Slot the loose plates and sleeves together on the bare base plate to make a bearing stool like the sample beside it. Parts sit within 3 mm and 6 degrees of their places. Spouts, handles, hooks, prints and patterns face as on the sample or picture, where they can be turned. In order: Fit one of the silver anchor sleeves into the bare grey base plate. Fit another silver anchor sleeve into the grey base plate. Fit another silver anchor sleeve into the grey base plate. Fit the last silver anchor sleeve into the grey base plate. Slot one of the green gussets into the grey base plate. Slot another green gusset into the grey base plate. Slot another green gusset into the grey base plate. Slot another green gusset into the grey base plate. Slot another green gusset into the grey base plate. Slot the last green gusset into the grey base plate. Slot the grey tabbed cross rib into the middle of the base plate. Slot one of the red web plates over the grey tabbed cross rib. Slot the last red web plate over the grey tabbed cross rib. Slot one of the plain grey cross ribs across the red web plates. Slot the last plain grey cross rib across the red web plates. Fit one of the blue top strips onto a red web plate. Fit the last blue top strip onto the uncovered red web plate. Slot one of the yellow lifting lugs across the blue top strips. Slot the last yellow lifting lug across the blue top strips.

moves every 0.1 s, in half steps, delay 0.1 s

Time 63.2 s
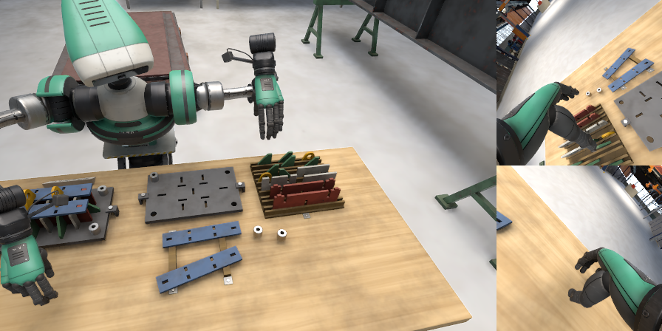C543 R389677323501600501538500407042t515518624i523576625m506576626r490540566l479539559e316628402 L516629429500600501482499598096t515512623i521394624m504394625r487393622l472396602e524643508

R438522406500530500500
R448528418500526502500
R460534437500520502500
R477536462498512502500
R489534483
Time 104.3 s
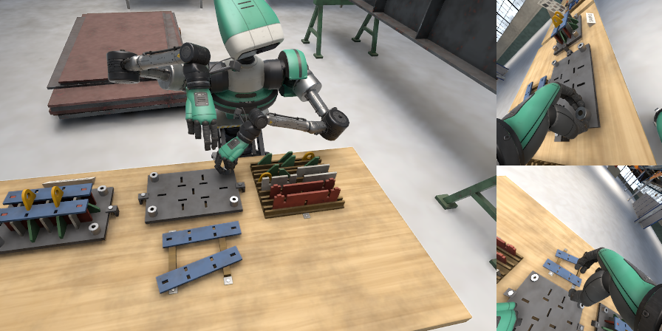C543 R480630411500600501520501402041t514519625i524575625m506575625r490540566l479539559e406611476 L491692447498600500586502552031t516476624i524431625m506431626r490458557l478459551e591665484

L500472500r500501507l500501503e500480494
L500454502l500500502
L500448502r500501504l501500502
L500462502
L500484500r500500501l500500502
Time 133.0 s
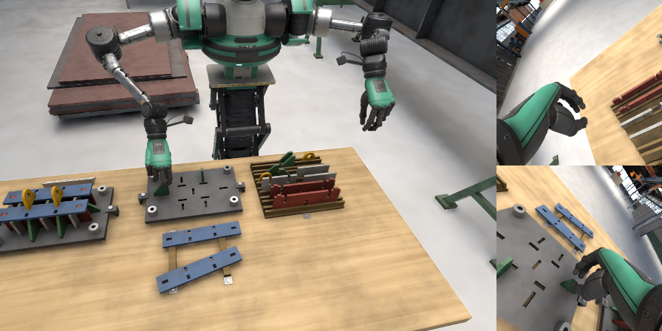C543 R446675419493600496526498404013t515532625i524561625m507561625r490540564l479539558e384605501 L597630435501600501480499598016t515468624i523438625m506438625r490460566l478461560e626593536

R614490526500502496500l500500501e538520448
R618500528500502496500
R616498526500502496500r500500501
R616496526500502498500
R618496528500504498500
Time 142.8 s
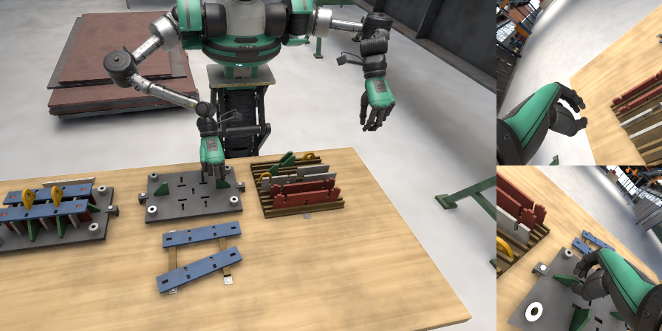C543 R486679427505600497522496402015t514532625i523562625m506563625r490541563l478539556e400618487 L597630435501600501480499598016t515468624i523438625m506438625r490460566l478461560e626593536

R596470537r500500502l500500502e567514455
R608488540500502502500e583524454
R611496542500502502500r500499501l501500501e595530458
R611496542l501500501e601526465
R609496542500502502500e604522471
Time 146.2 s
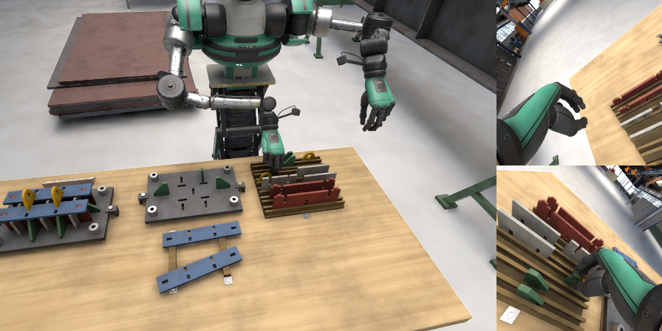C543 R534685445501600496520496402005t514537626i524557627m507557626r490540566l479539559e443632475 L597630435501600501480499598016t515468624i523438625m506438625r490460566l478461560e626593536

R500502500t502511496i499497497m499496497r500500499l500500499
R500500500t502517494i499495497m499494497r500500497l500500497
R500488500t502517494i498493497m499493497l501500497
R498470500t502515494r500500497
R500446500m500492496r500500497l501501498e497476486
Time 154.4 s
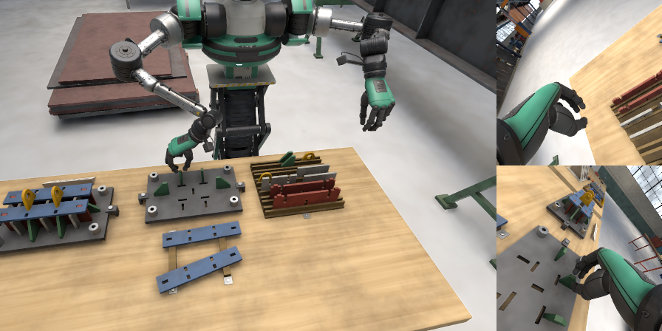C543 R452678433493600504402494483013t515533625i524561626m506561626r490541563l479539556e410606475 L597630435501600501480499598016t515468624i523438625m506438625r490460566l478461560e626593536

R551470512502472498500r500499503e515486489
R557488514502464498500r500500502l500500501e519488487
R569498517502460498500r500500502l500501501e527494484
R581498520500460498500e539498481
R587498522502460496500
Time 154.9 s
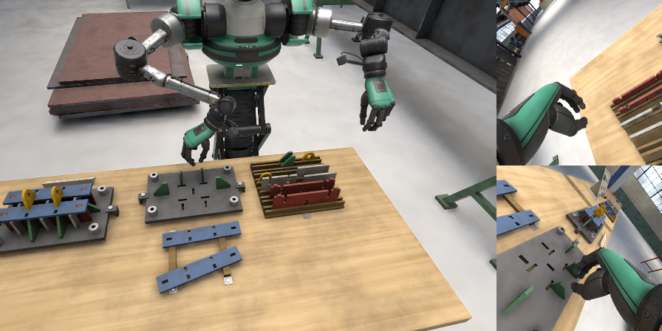C543 R469673437493600503411495454013t515533625i524561626m506561626r490541566l479539559e417603471 L597630435501600501480499598016t515468624i523438625m506438625r490460566l478461560e626593536

R587496522502460496500
R585498522502460496500
R585498522500460498500
R587498522500460498500e547498485
R587498522500460496500e549492485
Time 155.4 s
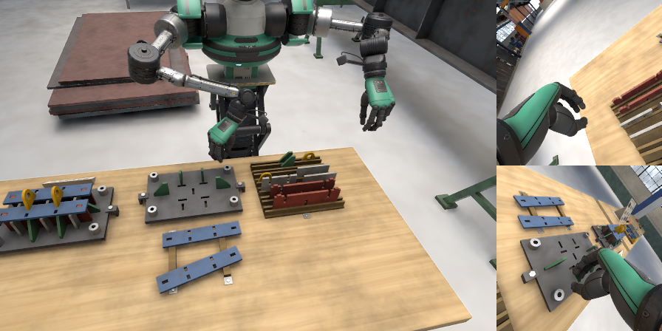C543 R489672442494600502430498429013t515533625i524561626m506561626r490541566l479539559e426604468 L597630435501600501480499598016t515468624i523438625m506438625r490460566l478461560e626593536

R585496522502460496500
R585498522502460496500
R585496520502460496500
R585496520500460496500
R585496522500460498500e550492495
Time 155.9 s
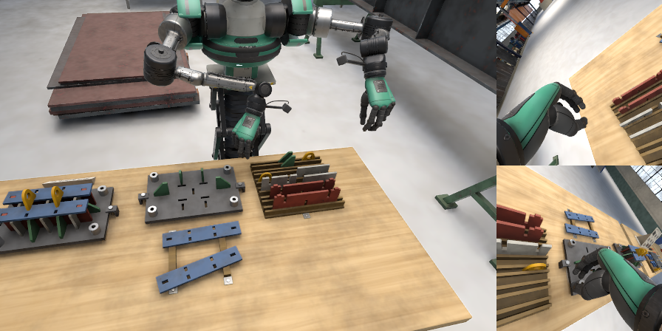C543 R510672448496600502458500409013t515533625i524561626m506561626r490541566l479539559e439603465 L597630435501600501480499598016t515468624i523438625m506438625r490460566l478461560e626593536

R585498522500460498500e550494497
R585498522502460496500e548494499
R585498522502460496500e546498501
R585496520500460496500e544494501
R583496520500460496500
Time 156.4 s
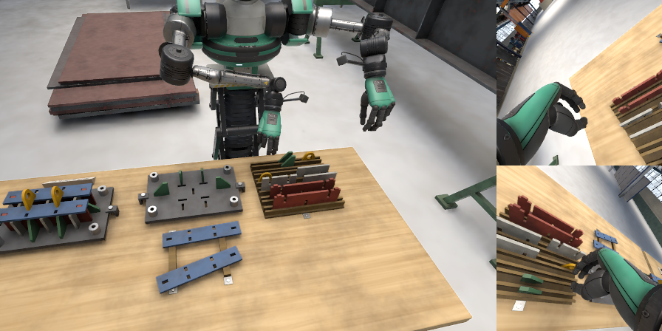C543 R534671454497600502496502400013t515533625i524561626m506561626r490541566l479539559e454602465 L597630435501600501480499598016t515468624i523438625m506438625r490460566l478461560e626593536

R577498517500460496500
R567502517500464496500
R555514514500472498500
R539524511502482498500
R522530506
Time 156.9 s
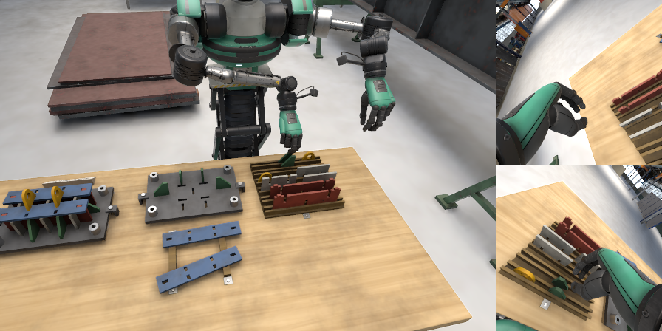C543 R549673457498600502522503402013t515533625i524561626m506561626r490541566l479539559e461603466 L597630435501600501480499598016t515468624i523438625m506438625r490460566l478461560e626593536

R508526503
R502514502
hold
R500500500
hold
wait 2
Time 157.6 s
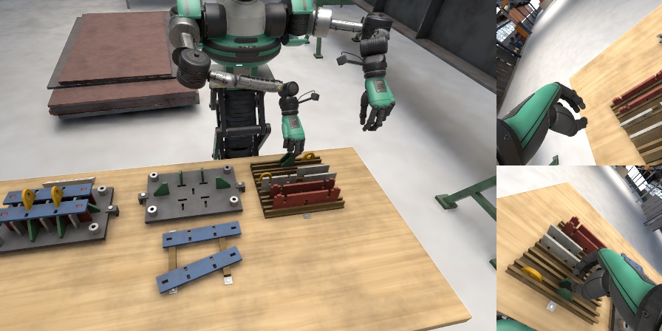C543 R551677458499600503524503403013t515533625i524561626m506561626r490541566l479539559e464606467 L597630435501600501480499598016t515468624i523438625m506438625r490460566l478461560e626593536

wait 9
R500514502498500500500e508502503
R502528502e506504502
R502536502498500500500
R500534500
R500520500
hold
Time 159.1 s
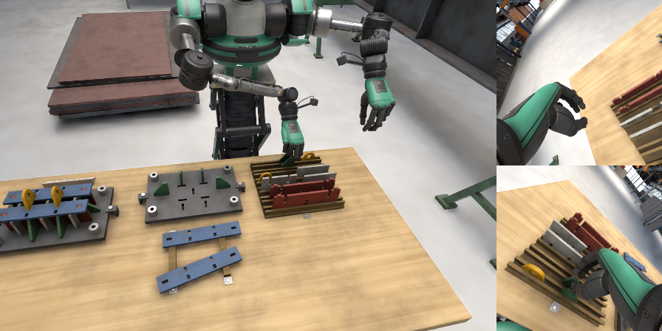C543 R552683458499600502523502403013t515533625i524561626m506561626r490541566l479539559e465608468 L597630435501600501480499598016t515468624i523438625m506438625r490460566l478461560e626593536

hold
hold
R500500500t500506500i500494500m500494500
R500502500
Rt500506500i500494500m500494500
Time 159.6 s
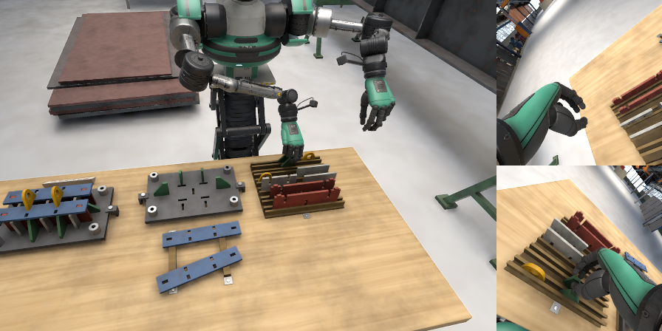C543 R552684458499600502523502403008t515536625i524559626m506558626r490541566l479539559e465609468 L597630435501600501480499598016t515468624i523438625m506438625r490460566l478461560e626593536

Rt500501499i500495499m500499499
Rt501508497i499497498m500497498r500500499
Rt501514495i498495498m500495497r500500497l500500498
Rt502518494i498494498m500493497
R500498500t502516495r500500497l501500497
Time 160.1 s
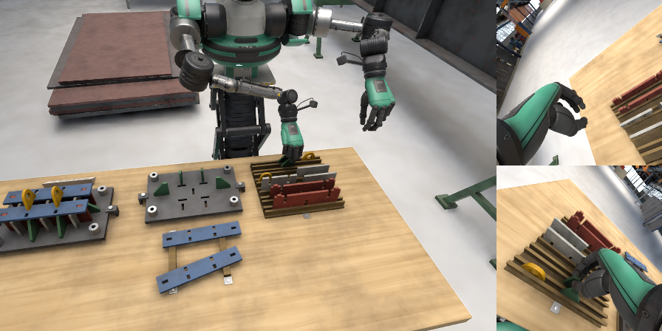C543 R551685458499600502523502403004t515537624i524556625m506556625r490541565l479539559e465609468 L597630435501600501480499598016t515468624i523438625m506438625r490460566l478461560e626593536

R500486502i499493497m499492496r500500497
R498472500i499492497l501501498
R500448500r500500497l500500498
R498428500
R496408498i498493497r499500497l500500498e487454491
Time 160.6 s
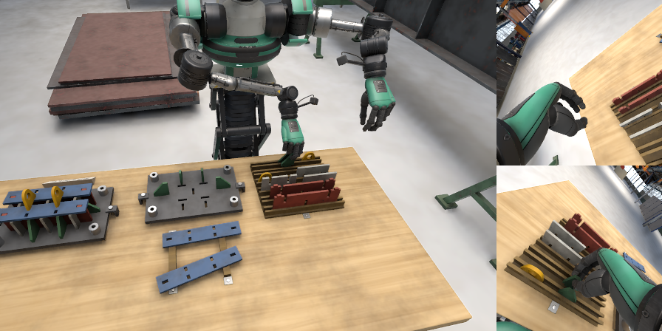C543 R551680458499600502523502403003t515538625i524556626m506556626r491540561l479540555e464607467 L597630435501600501480499598016t515468624i523438625m506438625r490460566l478461560e626593536

R490400495500498500500e481448491
R477416486500490500500e461452489
R461444477500480500500r500501498l500501498e441468490
R446472468500470500500e416478490
R440486466500462500500e408484496
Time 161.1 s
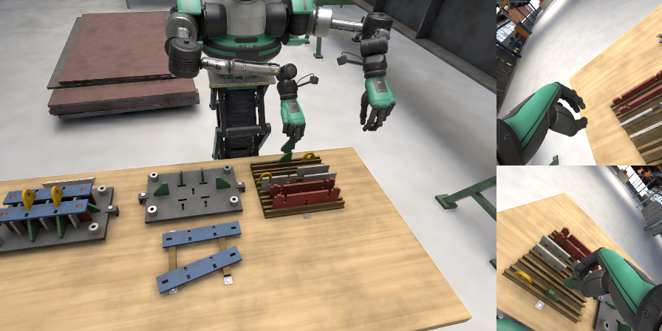C543 R547660455499600502530502405003t515538625i524556625m506556625r490541558l479540553e456596465 L597630435501600501480499598016t515468624i523438625m506438625r490460566l478461560e626593536

R433500461500460500500r500502499l500501499e400490503
R431496459500460500500
R427500459500460500500
R429504459502460500500
R429500457500460500500
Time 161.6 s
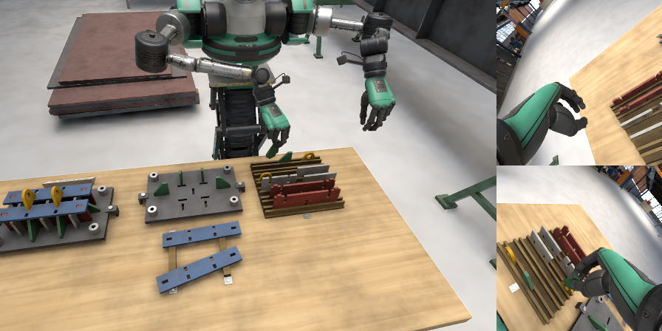C543 R531659446499600501560502420003t515538625i524556625m506556625r490543556l478542551e432593466 L597630435501600501480499598016t515468624i523438625m506438625r490460566l478461560e626592536

R429500457500460502500
R427500457500460502500
R427500457500460500500
R429498457500460500500
R429498457500458500500
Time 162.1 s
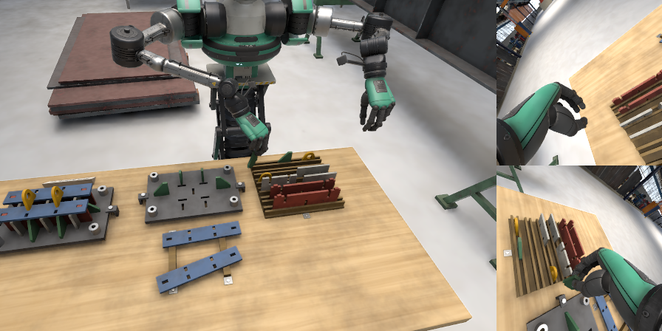C543 R513659435498600502583502445003t515538625i524556625m506556625r490543556l478542551e414593472 L597630435501600501480499598016t515468624i523438625m506438625r490460566l478461560e626593536

R429498457500458500500
R429500459500458500500
R429500459500458500500
R429500459500458500500
R431500459500458500500
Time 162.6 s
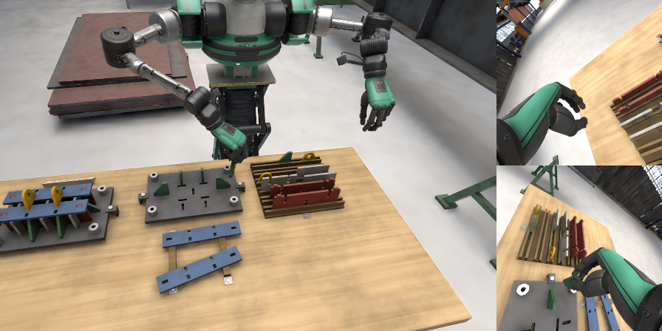C543 R495659424499600501597502477003t515538625i524556625m506556625r490543556l478542551e406596477 L597630435501600501480499598016t515468624i523438625m506438625r490460566l478461560e626593536

R433500461500460502500
R442502466500460502500e517506489
R454510473500460500500e525508484
R458532475498472500500e521516487
R461558477500484502500e523524490
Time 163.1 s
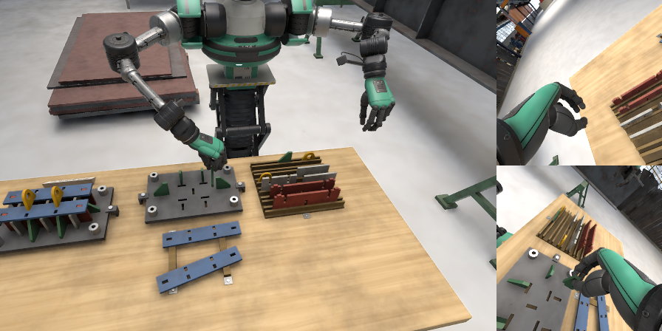C543 R480660415499600501599501512003t515538625i524556625m506556625r490543556l478542551e409600475 L597631435501600501480499598016t515468624i523438625m506438625r490460566l478461560e626593536

R473572484
R488570495
R498554500498500500500
R500534502
R502514500
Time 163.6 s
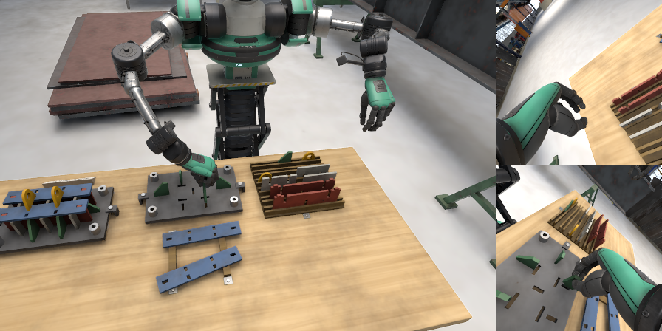C543 R475676412499600501598501519003t515538625i524556625m506556625r490543556l478542551e414607474 L597630435501600501480499598016t515468624i523438625m506438625r490460566l478461560e626593536

hold
hold
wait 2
R498500500
R498502502498502498500
R498506502496502496500
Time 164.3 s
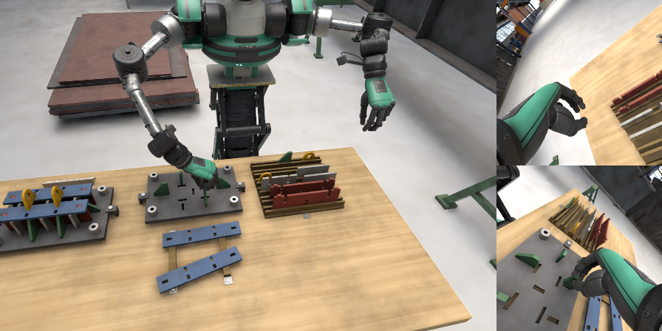C543 R475677411499600500598501519003t515538625i524556625m506556625r490543556l478542551e413608474 L597630435501600501480499598016t515468624i523438625m506438625r490460566l478461560e626593536

R498506502496502494500
R498506502498502496500
R498504502498502496500
hold
hold
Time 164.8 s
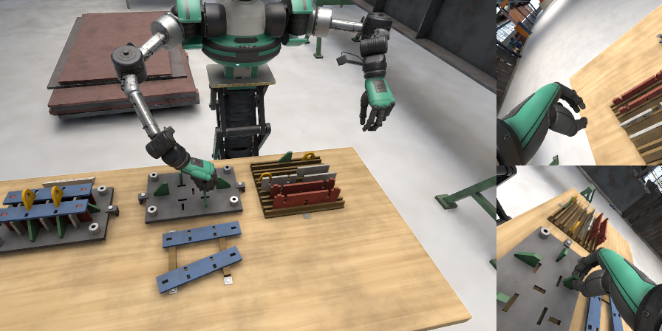C543 R474679412503600498598497517003t515538625i524556625m506556625r490543556l478542551e411609475 L597630435501600501480499598016t515468624i523438625m506438625r490460566l478461560e626593536

hold
hold
hold
R500502500
R500506500
R500510500
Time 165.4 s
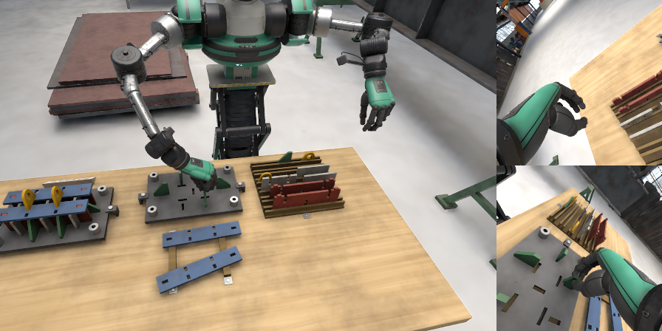C543 R474679412503600498598497517003t515538625i524556625m506556625r490543556l478542551e411609475 L597630435501600501480499598016t515468624i523438625m506438625r490460566l478461560e626593536

R502510500
R502512502
R500512502
R498508502
R500502500
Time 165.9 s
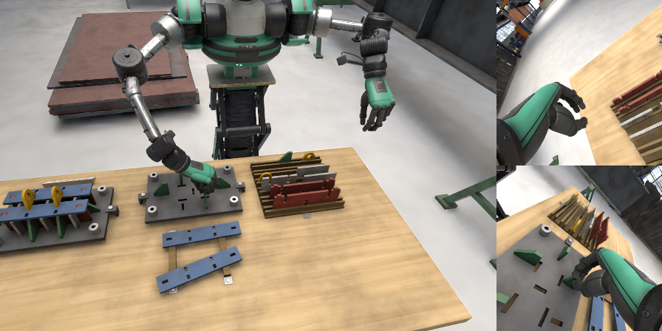C543 R474682412503600498598497517003t515538625i524556625m506556625r490543556l478542551e412611475 L597630435501600501480499598016t515468624i523438625m506438625r490460566l478461560e626593536

hold
hold
Rt502515494i499494498
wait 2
Rt501508497i499496499m500496498
Rt500501500i500499500m500499500
R500498500t500499500i500501500m500501500
Rt500499500i500502500m500502500
Rt500499500i500503500m500502500
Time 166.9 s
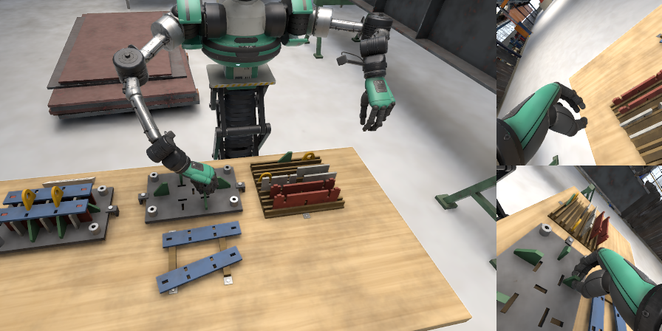C543 R475683412503600498598497517006t515536625i524557626m506557626r490543556l478542551e413611475 L597630435501600501480499598016t515468624i523438625m506438625r490460566l478461560e626593536

Rt500498500i500503500m500503500
Rt500495500i500504500m500504500r500499502l500499501
Rr500498506l501498505
Rr500499505l500499504
Rr500499503l500499503
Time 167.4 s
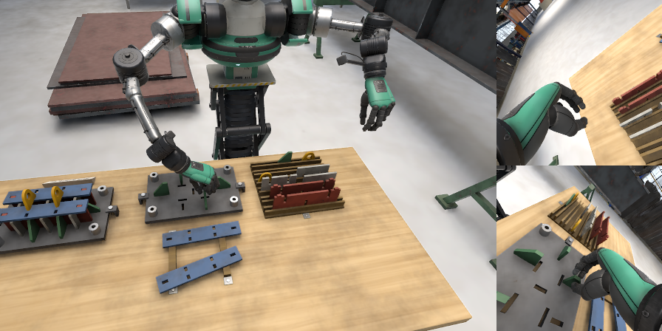C543 R475683412503600498598497517015t514531625i524562626m506562626r490541560l478540554e413611475 L597630435501600501480499598016t515468624i523438625m506438625r490460566l478461560e626593536

R500490502r500500502l500500502
R502472502r500500502
R513454509500504500500r500500502l501500502e484472503
R531448520500508500500r500500502
R540456529500518500500r500500502l500500502
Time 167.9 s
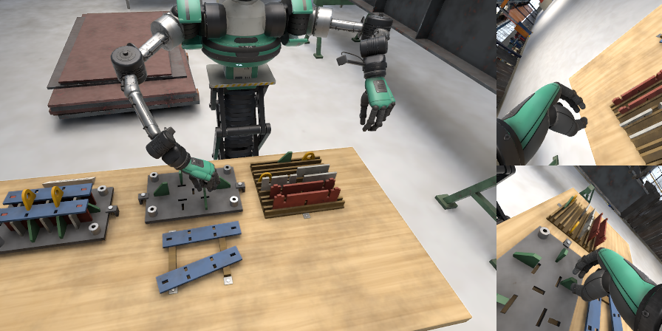C543 R476676413503600498599497516016t515531625i524562626m506562626r490541563l478540557e410607476 L597630435501600501480499598016t515468624i523438625m506438625r490460566l478461560e626593536

R542476531500528498500r500500502l500500502
R546490533502538498500
R555496540502540498500r500499501
R567498545500540500500e490474503
R571498549500542500500e500472496
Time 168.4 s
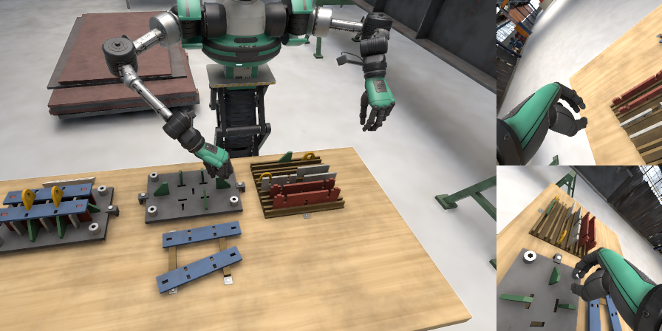C543 R488672422502600498599497488016t515531625i524562626m506562626r490540566l478539559e404602479 L597630435501600501480499598016t515468624i523438625m506438625r490460566l478461560e626593536

R571498549500542498500e511470489
R571498549500542498500
R569500549500540498500
R571498549500540498500
R569498549500542498500
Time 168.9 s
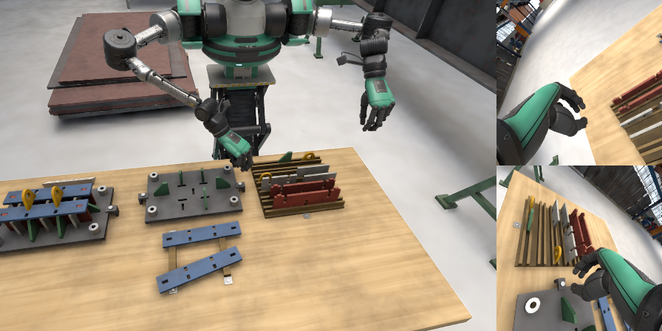C543 R504672433501600497591498458016t515531625i524562626m506562626r490540566l478539559e408597476 L597630435501600501480499598016t515468624i523438625m506438625r490460566l478461560e626593536

R571496547500542498500
R571496547500542496500e556530476
R571498547500542496500e570524473
R571498547500542498500e578526473
R571496547500542498500e588532478
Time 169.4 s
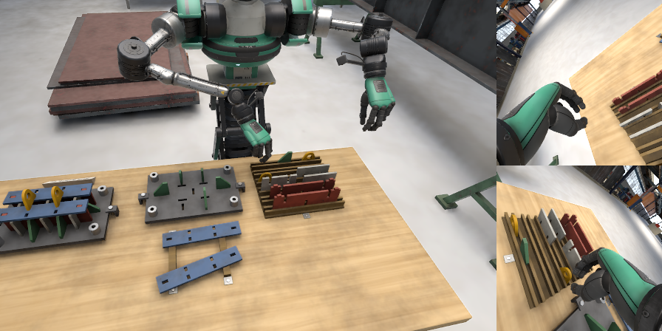C543 R521672445502600497570497429016t515531625i524562626m506562626r490540566l478539559e420603470 L597630435501600501480499598016t515468624i523438625m506438625r490460566l478461560e626593536

R571498549500542498500e595532483
R569498549500542498500e603526487
R567500547500542500500
R563498542500540500500
R556504538500536500500
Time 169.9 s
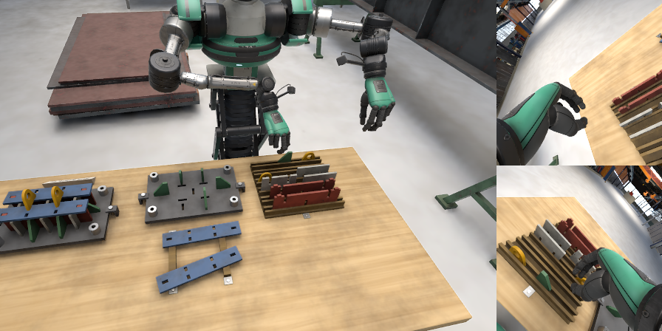C543 R540672458501600496537496407016t515531625i524562626m506562626r490540566l478539559e449612466 L597630435501600501480499598016t515468624i523438625m506438625r490460566l478461560e626593536

R546514533500528500500
R532524524500518500500
R519530513500508500500
R508528507e514508505
hold
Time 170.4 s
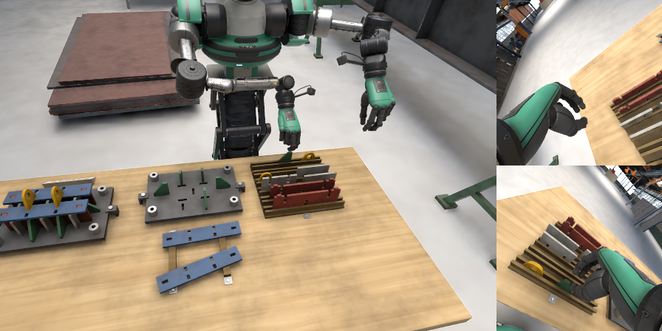C543 R549676464500600496520496402016t515531625i524562626m506562626r490540566l478539559e461616469 L597630435501600501480499598016t515468624i523438625m506438625r490460566l478461560e626593536

hold
hold
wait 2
R498516498500502500500
R496532498
R496540498500502500500
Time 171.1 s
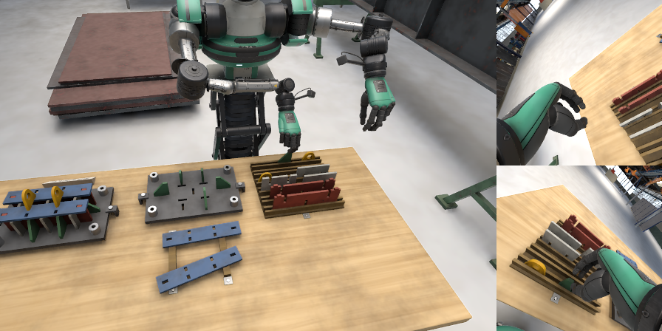C543 R549680464500600496519496402016t515531625i524562626m506562626r490540566l478539559e461618470 L597630435501600501480499598016t515468624i523438625m506438625r490460566l478461560e626593536

R498534500
R500522500
hold
hold
hold
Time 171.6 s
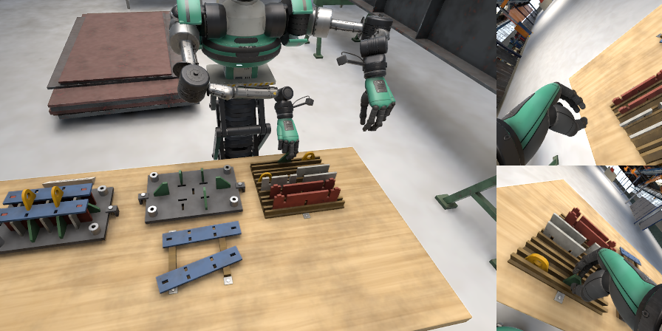C543 R549685463501600496519496402016t515531625i524562626m506562626r490540566l478539559e462620471 L597630435501600501480499598016t515468624i523438625m506438625r490460566l478461560e626593536

R498500500t500506500i500494500m500494500
R498502500
Rt500506500i499494500m500494500
Rt500506500i499493500m500494500
Rt500502499i500496499m500498499
Rt501507497i499496498m500497498r500500499
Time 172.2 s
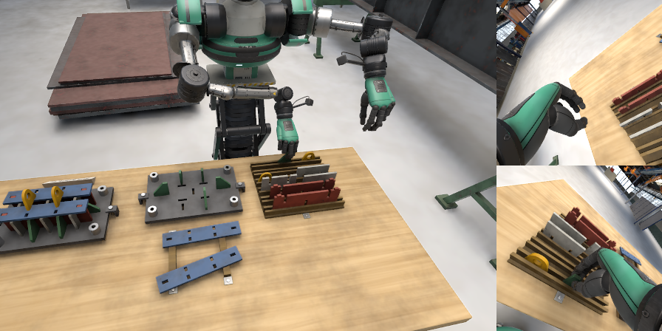C543 R549686463501600496519496402004t514536625i524555627m507555627r490540566l478539559e461621471 L597630435501600501480499598016t515468624i523438625m506438625r490460566l478461560e626593536

Rt502513495i499496497m499495496r500500497l501500498
R500498500t502517494i498494497m499493496
R500486500t502515495r500500497l501500497
R500470500r500500497
R500446500r500500497l500500498e497474490
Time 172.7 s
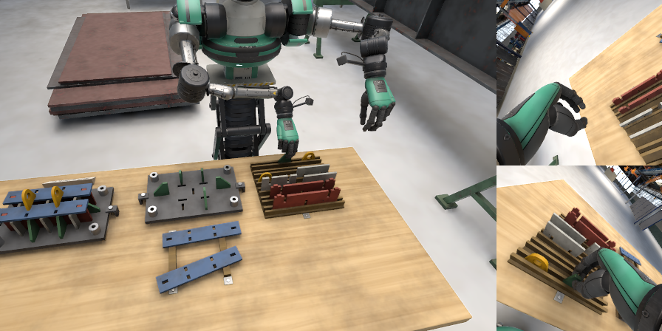C543 R549684463501600496519496402003t515537624i524555625m506555625r490540562l479540557e461620470 L597630435501600501480499598016t515468624i523438625m506438625r490460566l478461560e626593536

R498426500r500500497l500500498e495464488
R492408495e489458485
R481402489500498500500r500501497l500501498e475456484
R467424482500488500500e451462483
R454456473500476500500l500501498e425468485
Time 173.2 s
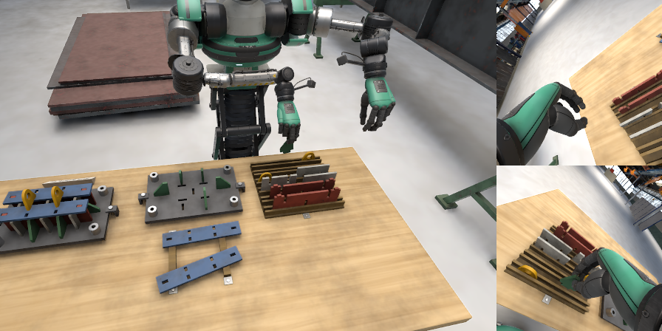C543 R546665462501600496520496402003t515537624i523555625m506555625r491540558l479540553e458612467 L597630435501600501480499598016t515468624i523438625m506438625r490460566l478461560e626593536

R436484464500466500500e398476491
R423492455500460500500t501514495r499501499l500501498e380478502
R415496452500458500500e373478513
R413498450500458500500e374478525
R415500450500460500500r500502499e381480534
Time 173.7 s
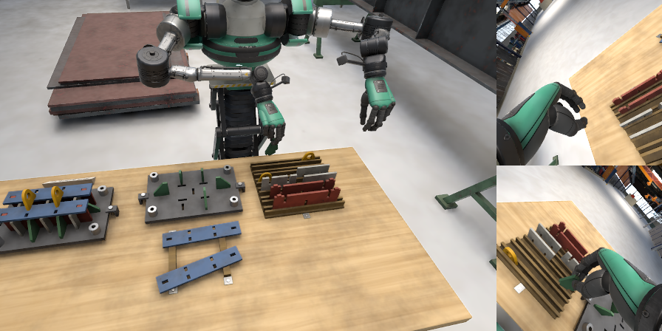C543 R527661451502600497552496415003t515537624i523555625m506555625r490541557l478542551e427604468 L597630435501600501480499598016t515468624i523438625m506438625r490460566l478461560e626593536

R415498450500460500500e393478541
R415500450500460500500e405478544
R413498448500458500500
R413500450502458500500
R415498450500458500500
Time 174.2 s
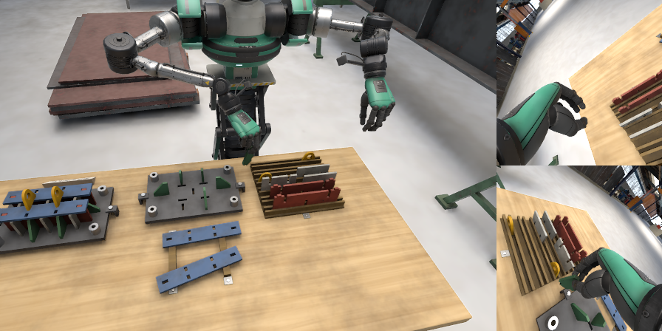C543 R506661438504600499579496438003t515537624i523555625m506555625r490543556l478542551e404599478 L597630435501600501480499598016t515468624i523438625m506438625r490460566l478461560e626593536

R417496450500460500500
R415496450500460500500
R415496450500458500500
R415498450500456500500t500514495m500494497
R417500452500456500500
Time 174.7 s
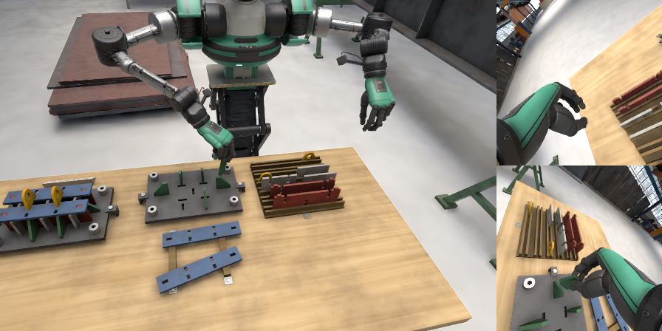C543 R487660427505600500594495466003t515537624i523555625m506555625r490543556l478542551e397598484 L597630435501600501480499598016t515468624i523438625m506438625r490460566l478461560e626593536

R417498452500458500500
R417498452500458500500
R419498452500458500500
R429502457500458500500e534502472
R440508464498460500500
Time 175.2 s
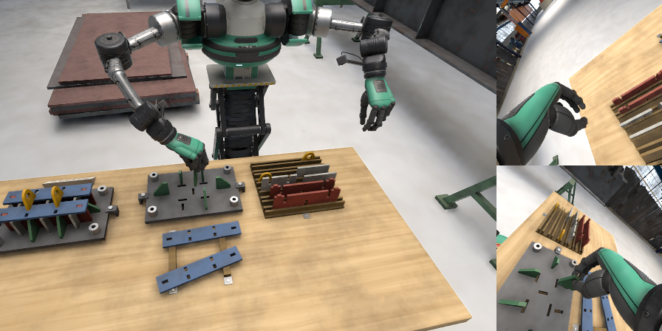C543 R466660414506600502600494501003t515537624i523555625m507555625r490543556l478542551e399602483 L597630435501600501480499598016t515468624i523438625m506438625r490460566l478461560e626593536

R448530468498470502500
R456558475500484502500
R471572484500494502500
R488572493
R498556498
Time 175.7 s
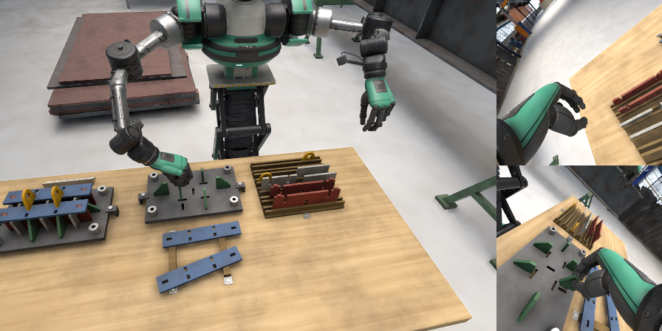C543 R456673408506600502598494519003t515537624i523555625m507555625r490543556l478542551e409608476 L597630435501600501480499598016t515468624i523438625m506438625r490460566l478461560e626593536

R500538500
R500516502
R500504502
hold
hold
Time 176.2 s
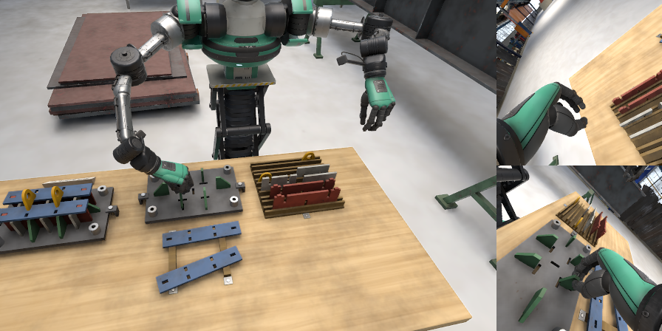C543 R456679408506600502598494519003t515537624i523555625m507555625r490543556l478542551e411610476 L597630435501600501480499598016t515468624i523438625m506438625r490460566l478461560e626593536

hold
R500500500498500500500
R500500500496502498500
R500500502492502497500
R498500502490502495500
R498500502488502495500
R500502502488504495500
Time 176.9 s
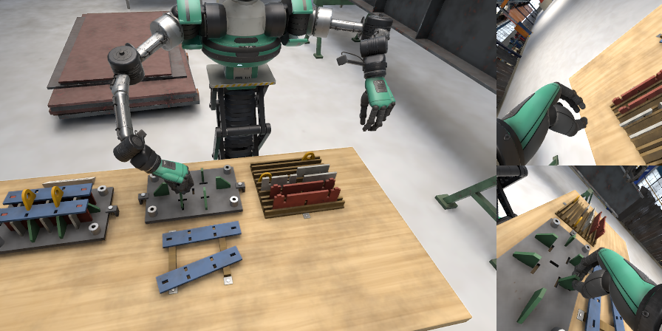C543 R456679408508600496598493518003t515537624i523555625m507556625r490543556l478542551e406611479 L597630435501600501480499598016t515468624i523438625m506438625r490460566l478461560e626593536

R500500502488504495500
R500500502488504495500
R500500502488504493500
R500498502488502495500
R500498502490502495500
